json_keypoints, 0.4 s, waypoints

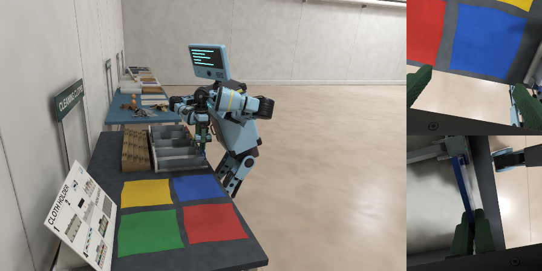R 218 136 61, 0 0 -100, -100 -1 0, 5. L 329 500 311, 0 0 -100, 0 -100 0, 110. Base. Camera 615 1643 743, -24 -91 -34, -97 24 4
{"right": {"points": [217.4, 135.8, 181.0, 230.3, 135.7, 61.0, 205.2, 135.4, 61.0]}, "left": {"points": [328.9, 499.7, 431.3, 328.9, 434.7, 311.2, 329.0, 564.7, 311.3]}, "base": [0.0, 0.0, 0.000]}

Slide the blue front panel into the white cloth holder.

{"right": {"points": [217.2, 135.8, 171.2, 227.7, 135.7, 51.3, 207.6, 135.4, 51.2]}, "base": [-0.2, 0.1, 0.000]}
